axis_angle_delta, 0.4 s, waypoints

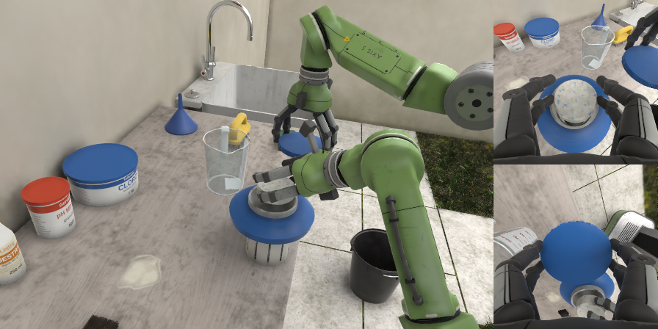R 673 49 191, 0 0 -100, -91 -41 0, 97, tips 19 -55 147, 18 58 148, -18 60 147, -18 -59 147. L 572 193 197, 81 15 -57, 18 -98 -1, 62, tips 18 39 147, 18 -39 147, -18 -43 147, -18 43 146. Camera 99 567 608, 71 -45 -54, -51 -86 6

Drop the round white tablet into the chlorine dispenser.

right position: 0.1 0.2 -0.1; rotation: -0.67 0.56 0.49 0.4; gripper: 8.2; thumb: -0.1 4.4 -0.8; index: 0.3 -6.5 -1.6; middle: 0.2 -6.7 -1.5; ring: 0.2 6.7 -1.6
left position: 0.1 0.1 -0.3; rotation: -0.75 0.36 -0.56 0.3; gripper: 6.2; thumb: 0.0 0.0 0.0; index: 0.0 -0.1 0.0; middle: 0.0 2.4 -0.4; ring: 0.0 -2.3 -0.3
